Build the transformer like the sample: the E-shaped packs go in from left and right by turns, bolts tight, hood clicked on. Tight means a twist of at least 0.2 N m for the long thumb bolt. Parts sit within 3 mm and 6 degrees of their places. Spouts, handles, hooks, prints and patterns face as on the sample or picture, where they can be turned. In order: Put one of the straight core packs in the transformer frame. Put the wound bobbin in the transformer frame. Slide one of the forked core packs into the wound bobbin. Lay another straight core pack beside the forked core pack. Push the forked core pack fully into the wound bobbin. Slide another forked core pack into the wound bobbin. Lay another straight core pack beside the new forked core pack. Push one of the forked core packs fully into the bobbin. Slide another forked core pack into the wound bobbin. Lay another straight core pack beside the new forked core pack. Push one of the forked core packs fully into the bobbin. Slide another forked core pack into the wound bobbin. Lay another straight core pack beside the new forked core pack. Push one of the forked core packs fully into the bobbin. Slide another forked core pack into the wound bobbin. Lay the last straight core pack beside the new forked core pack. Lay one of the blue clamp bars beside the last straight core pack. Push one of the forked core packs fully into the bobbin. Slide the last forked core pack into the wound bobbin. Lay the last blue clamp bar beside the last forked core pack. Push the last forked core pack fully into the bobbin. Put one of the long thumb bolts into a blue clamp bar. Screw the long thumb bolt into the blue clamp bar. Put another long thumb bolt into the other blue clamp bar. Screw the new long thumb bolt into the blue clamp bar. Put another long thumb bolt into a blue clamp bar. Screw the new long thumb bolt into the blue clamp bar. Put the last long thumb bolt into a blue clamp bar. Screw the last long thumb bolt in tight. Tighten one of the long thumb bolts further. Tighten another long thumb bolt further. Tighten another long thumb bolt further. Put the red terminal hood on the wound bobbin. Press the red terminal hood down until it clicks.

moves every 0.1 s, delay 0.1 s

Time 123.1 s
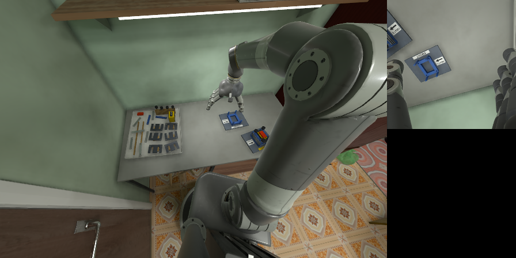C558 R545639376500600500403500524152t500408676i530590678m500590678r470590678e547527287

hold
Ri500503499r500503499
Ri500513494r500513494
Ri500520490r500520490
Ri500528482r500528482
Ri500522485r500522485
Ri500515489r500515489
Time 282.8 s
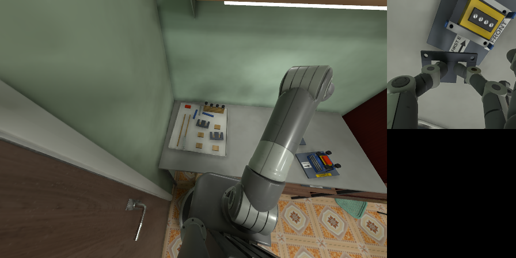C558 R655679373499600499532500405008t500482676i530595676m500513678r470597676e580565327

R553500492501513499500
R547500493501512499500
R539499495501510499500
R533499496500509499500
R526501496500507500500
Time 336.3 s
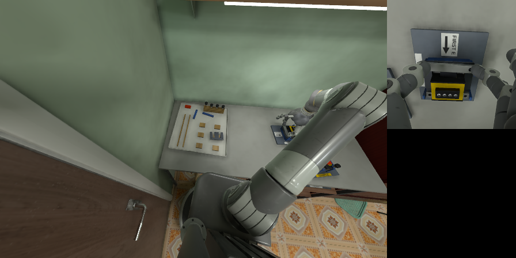C558 R661689370500600500504500600067t500453676i530595676m500543678r470594676e605566310

Rt500523495m500468491
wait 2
Rt500484500i500515492m500513500r500514493
Rt500475498i500520488m500519499r500520488
Rt500466496i500520488m500521500r500520488
Rt500468494i500518487m500513500r500518487
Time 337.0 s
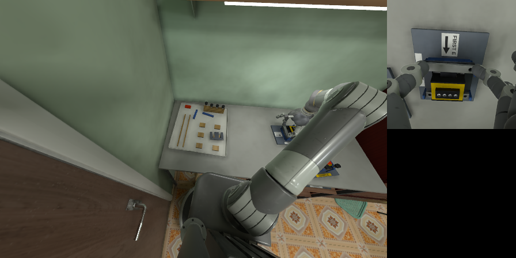C558 R661689370500600500503500600081t500445676i530606670m500550678r470605671e605566310

Rt500497499i500512491m500498500r500512491
Rt500515502i500510492m500491500r500510492
Rt500521503
Rt500516502m500495500
hold
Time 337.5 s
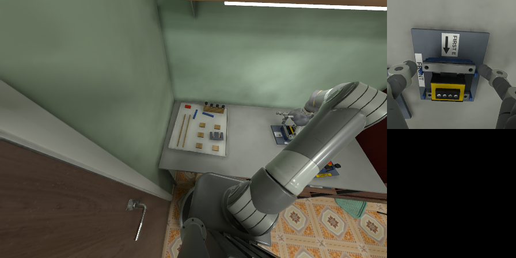C558 R661689370500600500503500600097t500435675i530626656m500555678r470625656e605566310

hold
Rm500499500
hold
R500498500i500498502m500496500r500499501
R500491500t500503500m500495500
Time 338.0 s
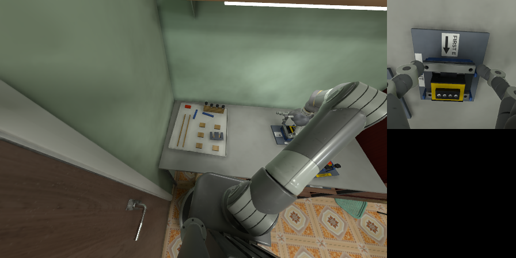C558 R661689370500600500503500600088t500442676i530627655m500553678r470626655e605566310

R499485500t500505500m500496500
R495485501500498500500r500499501
R489488503500494500500t500505500
R476494507500487500500t500502500m500496500r500499501
R462498511500480500500t500507500i500497503m500487499r500495504
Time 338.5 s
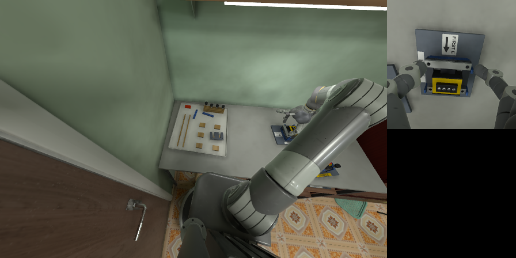C558 R659683371500600500498500600079t500447676i530625657m500549678r470625657e602562308

R449499515500474500500t500502500i500499500m500497500r500499500
R441499518500470500500i500500499m500504500r500501499
R437500519499468500500i500502498
R437500518499467500500m500505500
R437499518500467501500
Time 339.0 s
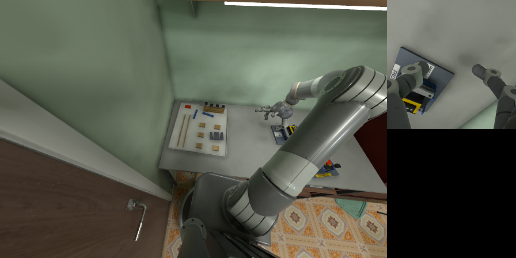C558 R630683379500600500449500586073t500450676i530624657m500547678r470625657e593555309

R437499518500468501500
R437500519500468500500
R437500519500467500500
R437500518500467501500
R437499518500468501500
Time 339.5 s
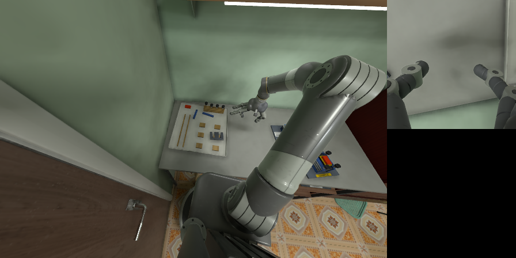C558 R595682390501600500408501538075t500450676i530625657m500548678r470625657e583551314

R438500518500468501500
R437500519500468500500
R438500519500468500500
R437500518500467501500
R437499518501467501500
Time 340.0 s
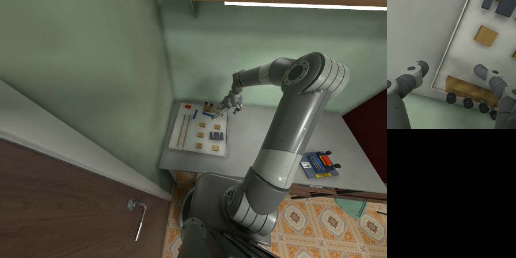C558 R560682400500600499403500476075t500450676i530625657m500548678r470625657e573555322

R438500518501468500500
R437500518500468500500
R438500518500468500500
R441500518501469501500
R446500516501472501500
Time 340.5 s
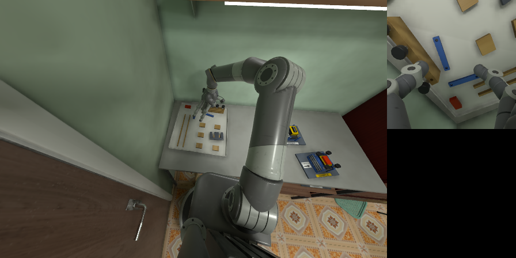C558 R524682410500600499437500422075t500450676i530625657m500548678r470625657e560563333

R457505512500478500500
R471511508500485500500
R485516504501492501500
R495517502
R499510500
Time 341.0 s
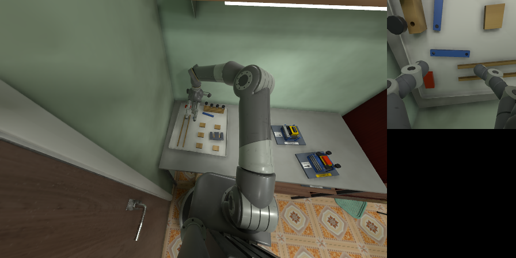C558 R504687416500600499470499405075t500450676i530625657m500548678r470625657e549574340

R500503500
R501500499500500500500
hold
R500501500
R500507500
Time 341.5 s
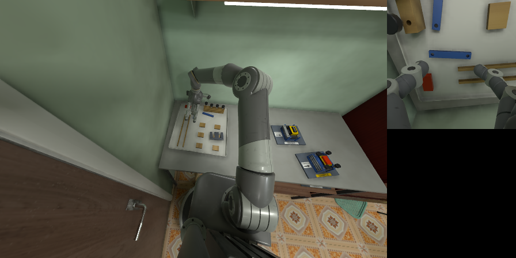C558 R504689417500600500470500405075t500450676i530625657m500548678r470625657e549575341

R500514500
R500521500
R500525499
R500521499
R500513500501499500500
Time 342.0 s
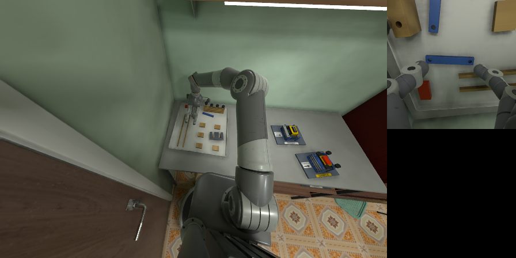C558 R504698416500600499470499405075t500450676i530625657m500548678r470625657e549580344

R501506499
hold
hold
hold
Rt500504500m500496500
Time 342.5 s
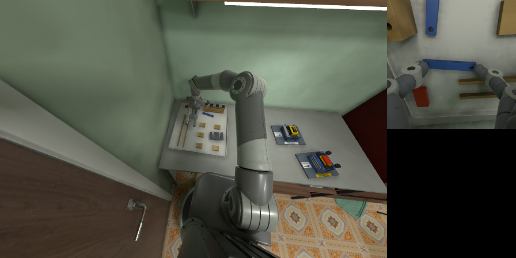C558 R504702416500600500471500404075t500450676i530625657m500548678r470625657e549581344

Rt500505500m500495500
Rt500505500m500495500
Rt500506499i500499501m500491499r500499501
Rt500519496i500494505m500471493r500494505
Rt500530492i500493506m500456485r500493506
Rt500528493i500493506m500459487r500493506
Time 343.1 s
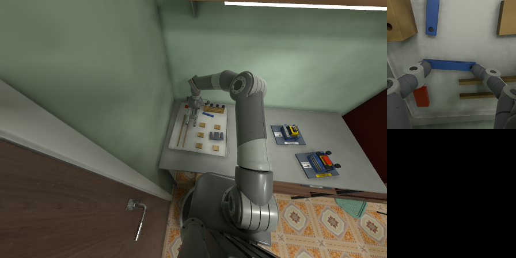C558 R504702416500600500471500404067t500454676i530622659m500544678r470622659e549581344

Rt500525494i500492506m500462489r500492506
Rt500523495i500492506m500465491r500492506
Rt500522496i500492506m500467492r500492506
Rt500521496i500492505m500469492r500492505
R500496500t500520496i500492505m500470493r500492505
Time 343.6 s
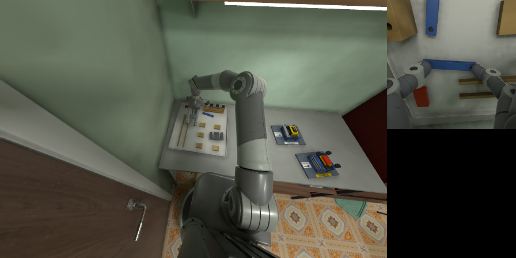C558 R504702416500600500471500404067t500454676i530611668m500544678r470611668e549581344

R500493500t500519496i500493504m500471493r500493504
R500494500i500492504r500492504
Rt500518497m500472494
Ri500494503r500494503
Ri500495502r500495502
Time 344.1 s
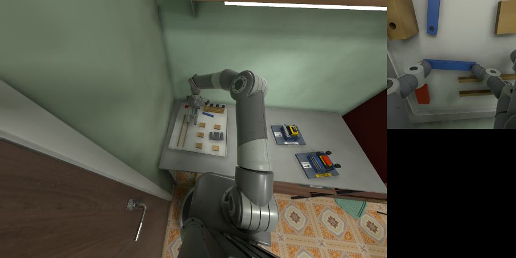C558 R504700416500600500471500404067t500454676i530599674m500544678r470599674e549580344

R500498500
R500493500i500497501m500473494r500497501
R501486500t500517497e503495498
R503476499500502500500m500474494e505488494
R507467498500504500500e506480490
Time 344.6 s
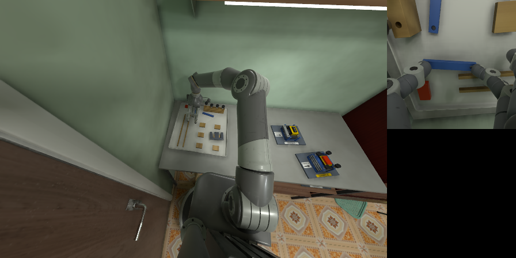C558 R504695416500600500470500404067t500454676i530595676m500544678r470595676e550579343

R514468495499508500500e509478488
R522474493499512500500e513479487
R533484491500516500500
R542491488500521500500
R552496485499527500500t500518497m500473494
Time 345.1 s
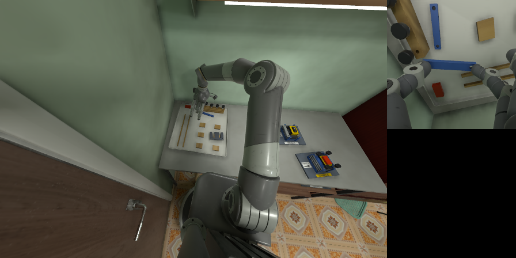C558 R517682413500600501449501414067t500454676i530595676m500544678r470595676e556567336

R559499483499531500500
R563500481500533500500t500519496m500472493
R563499481500533499500
R562499482499532500500
R563500482499532500500
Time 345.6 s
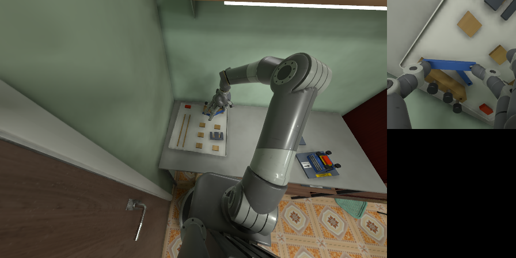C558 R550681403500600501409500459067t500454676i530595676m500544678r470595676e569556325

R563500481499532499500
R562499481499532499500
R562499481500533500500
R563499482500533500500
R563500482500532499500
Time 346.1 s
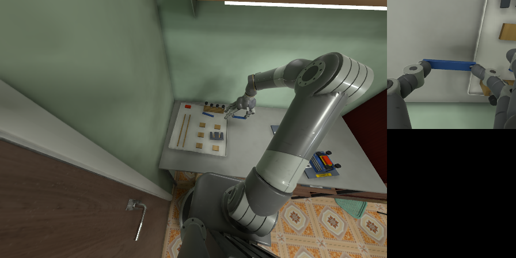C558 R585681392500600500402500522067t500454676i530595676m500544678r470595676e579551315

R562500482500532499500
R562500482500532500500
R563500481500533500500
R563500481500533499500
R562499482500532499500
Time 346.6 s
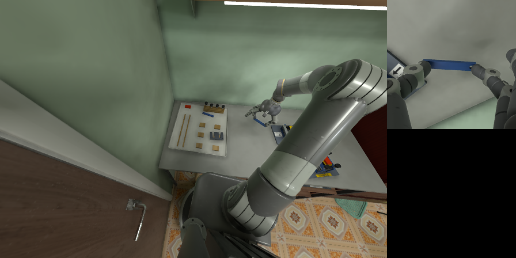C558 R620682382500600500435500576067t500454676i530595676m500544678r470595676e588552310

R561499482500532500500
R560500482500531500500
R553500485500527499500
R543500488500522499500
R532500491500516499500
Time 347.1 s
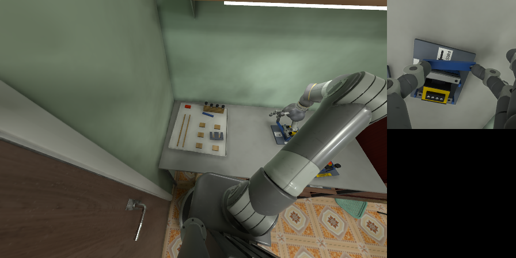C558 R652681372500600500487500599067t500454676i530595676m500544678r470595676e598558308

R521502493500511500500
R512506496500507499500
R505508499
R501505500
R500501500500500500500
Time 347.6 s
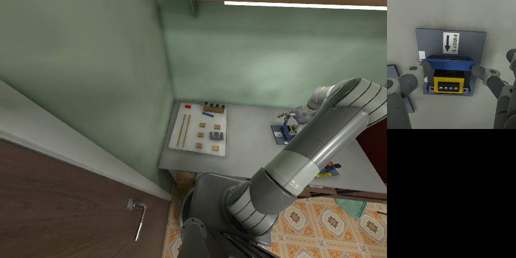C558 R661684370501600500503500600067t500454676i530595676m500544678r470595676e603563309

hold
hold
R499502499500502500500
R499503499500504500500
R500505500
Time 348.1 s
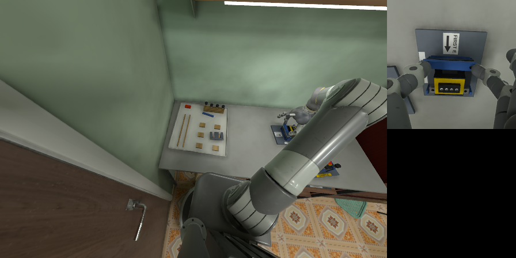C558 R660685370500600500505500600067t500454676i530595676m500544678r470595676e603563309

R502506500
R504504500
R504501500
R502500500
R500500501
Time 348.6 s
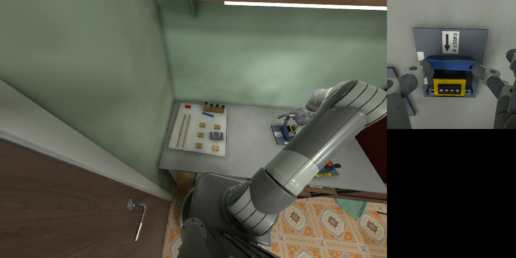C558 R662687370500600500506500600067t500454676i530595676m500544678r470595676e604565310

R500500502
R500500502
hold
R500500501500498500500t500520496m500471493
R501500501500497500500m500470493
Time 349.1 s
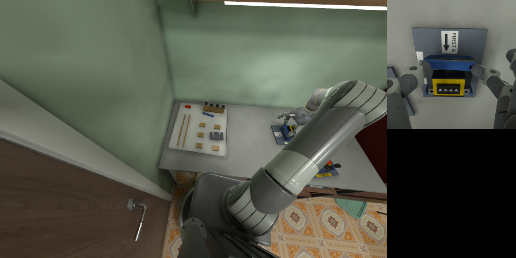C558 R662687370500600500506500600067t500454676i530595676m500544678r470595676e604565310

R501500501500497500500
R500500500
R500500499
hold
R500500499
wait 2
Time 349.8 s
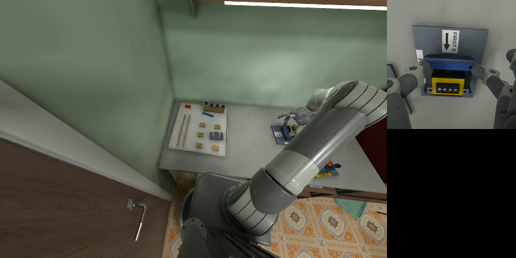C558 R662687370500600500503500600067t500453676i530595676m500544678r470595676e604565310

Rt500489500i500509496m500504500r500509496
Rt500479499i500519489m500517500r500519489
Rt500471497i500520488m500520499r500520488
Rt500487499i500519487m500520499r500519487
Rt500502500i500514489m500502500r500514489
Rt500511501i500511491m500493500r500511491
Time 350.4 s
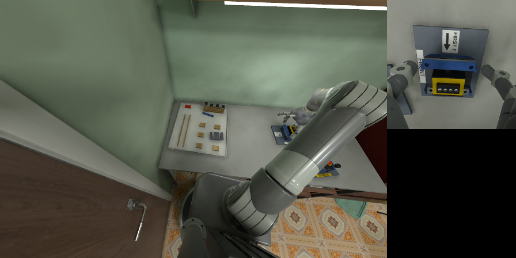C558 R662687370500600500503500600108t500432675i530617663m500563678r470617663e604565310

Rt500510501m500490500
hold
hold
hold
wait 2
R498498500t500504500i500499501m500495500r500499501
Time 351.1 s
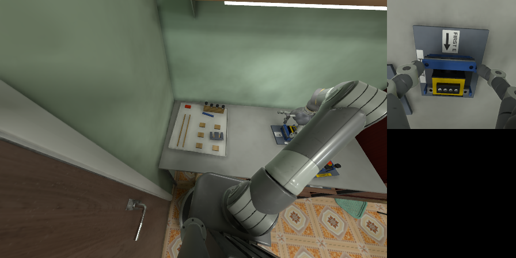C558 R662687370500600500503500600088t500443676i530626656m500553678r470626656e604565310

R495495499t500508500
R487496498501501500500m500495500
R481501498502502500500t500501500i500499501m500493500r500499501
R487509499502502500500t500512498i500495504m500475496r500495504
R496515500t500504500i500500501m500495500r500500501
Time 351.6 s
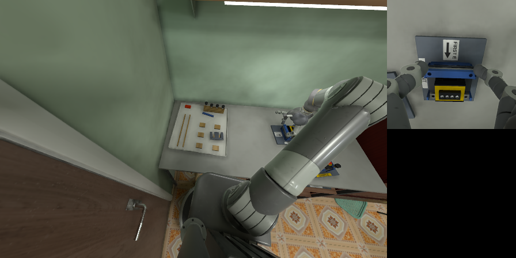C558 R657686370501600502505498600074t500449676i530624657m500546678r470624657e602561309

R501516500t500517498i500496504m500483497r500496504
R503511500t500498501i500502498m500512502r500502498
R504505499t500496500
R505501499
R506500500t500496500
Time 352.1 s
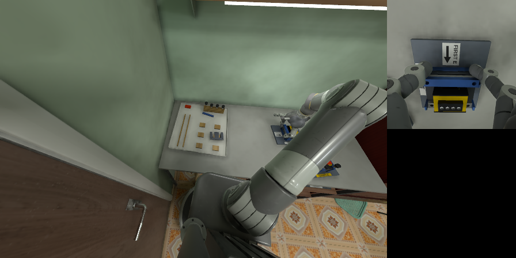C558 R658692369500600502505498600065t500454676i530623658m500543678r470623658e603564310

R506500500i500501499
R505500500t500499500m500502500r500501500
R504500500
Rt500499500m500502500
R501500500
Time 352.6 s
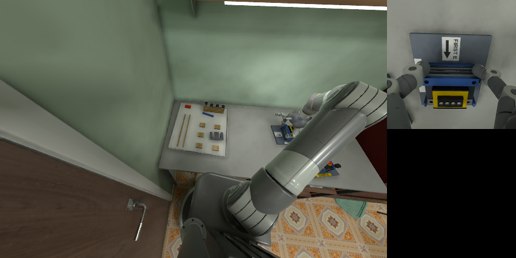C558 R660692369500600502505498600070t500452676i530624657m500546678r470626656e605566310

Rt500499500
hold
R499499500t500504500m500496500
R496494500t500512500m500488500
R492489500
R488488500500498500500t500512500m500488500
R484490499500494500500t500512500m500488500
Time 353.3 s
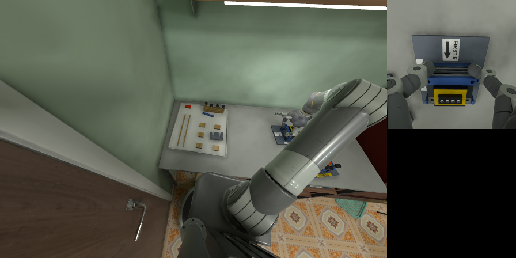C558 R658689369500600502505498600052t500461676i530624657m500536678r470625657e603563309

R471495498500489500500t500512500m500488500e492485493
R456499498499483500500t500512500m500488500
R444499497499479500500t500507498i500499501m500490497r500499501
R437499497499476501500t500520493i500497503m500470487r500496503
R436500497499475500500t500502499i500500501m500497499r500499500
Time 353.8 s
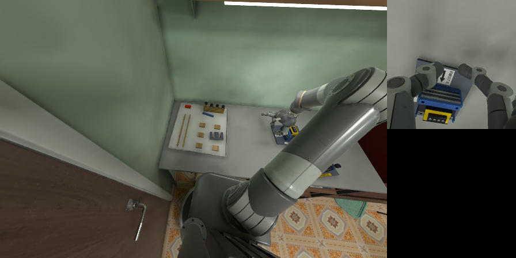C558 R635687368500600502475498597020t500476675i530624657m500519677r470624657e596554305

R436500497500476500500t500512496i500497503m500485494r500499501
R435500497500476501500t500495504i500502499m500513507r500503497
R435500496499475501500m500510505
R436500497499475500500t500494503
R436500497499476500500r500505496
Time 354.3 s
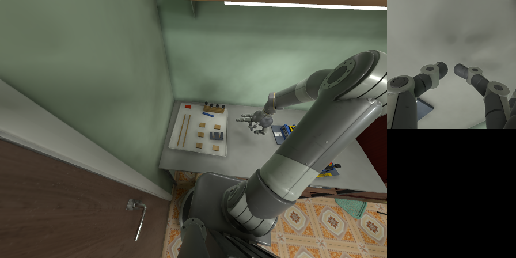C558 R599688366500600501432499574012t500481675i530624657m500516677r470621660e583544304

R435500497499476500500r500505496
R436499497500475500500
R436500497500475501500
R437500496499476501500
R441500497499477500500
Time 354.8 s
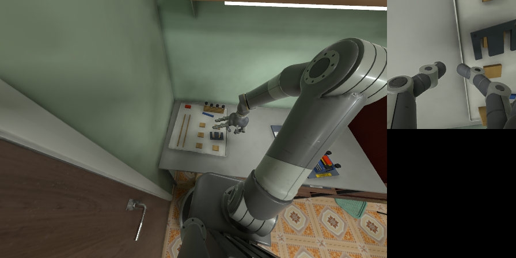C558 R563687365500600500406500534017t500479676i530625657m500519678r470625657e570540305

R447500497500480500500
R462500498500486501500
R478500499500492501500
R491500500500496501500
R498500500
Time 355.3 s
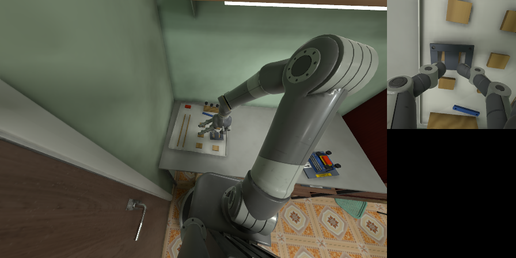C558 R541687364500600500400500506017t500479676i530625657m500519678r470625657e561539308

R500500500
hold
R500501500
R500506501
R500513501
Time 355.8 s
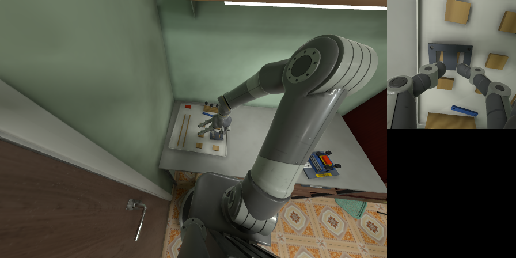C558 R541688364500600500400500505017t500479676i530625657m500519678r470625657e562539308

R499520502
R499525502
R499521501
R500514500
R500506498
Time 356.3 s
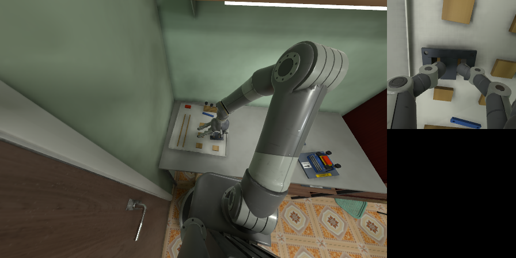C558 R540699364500600500400500505017t500479676i530625657m500519678r470625657e561545316

R500502497
hold
hold
hold
Rt500504501m500495500
hold
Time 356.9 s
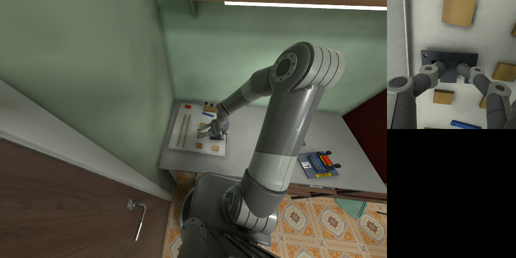C558 R541700364500600500400500505017t500479675i530625657m500519678r470625657e561546317

Rt500504500m500494500
Rt500506500m500494500
Rt500506500m500499500
Rt500501499m500498499
Rt500505497i500498502m500492496r500498501
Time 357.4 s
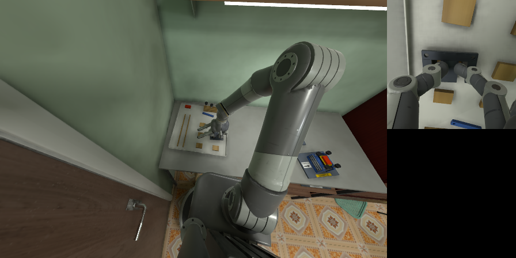C558 R541700364500600500400500505008t500483677i530625657m500515679r470625657e561546317

Rt500508496i500494505m500485494r500495505
Rt500511495i500493506m500482492r500493506
Ri500493506r500492506
Ri500492506r500492506
Ri500492506r500492506
